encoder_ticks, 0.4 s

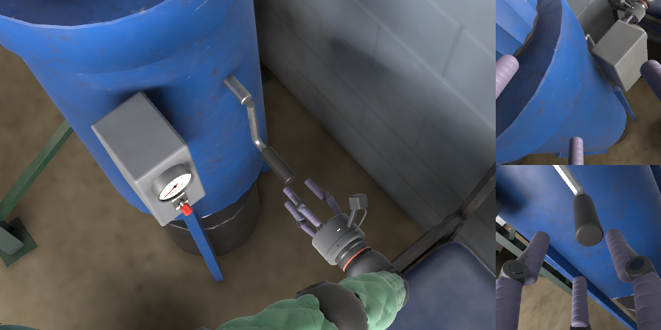R joints 60 55 39 48 69 81 25, 493 -409 956, 70 70 -10, 70 -71 -6, 54. L joints 0 -8 16 103 45 60 83, 466 72 1479, 24 -83 -50, -96 -28 0, 102. Torso joints 433. Camera 58 -455 2130, 38 11 -92, 12 -99 -7
2728,2679,2497,2598,2836,2969,2332,54,2052,1958,2227,3224,2561,2735,2989,102,433

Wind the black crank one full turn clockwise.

2674,2746,2476,2548,2889,2968,2310,54,2051,1957,2227,3225,2561,2734,2989,102,433
